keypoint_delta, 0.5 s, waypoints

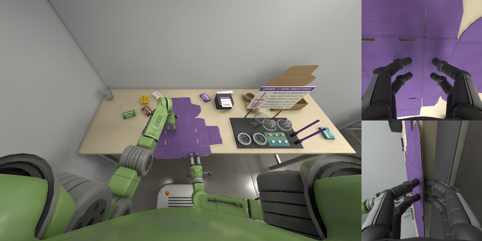R 82 774 234, -5 31 95, 1 95 -31, 3, tips 18 -12 144, 18 7 144, -18 8 143, -18 -11 144. L -57 740 435, 12 99 7, -6 -7 100, 40, tips 18 28 147, 18 -28 146, -18 -28 146, -18 28 146. Base. Head 0 57. Camera 780, 0 84 54, 100 0 0

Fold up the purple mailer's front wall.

R500500500500487505501514496t500496502i500508503m500508503r500495503 L500500500500500496500500505i500500500m500500500r500501499 B500500500
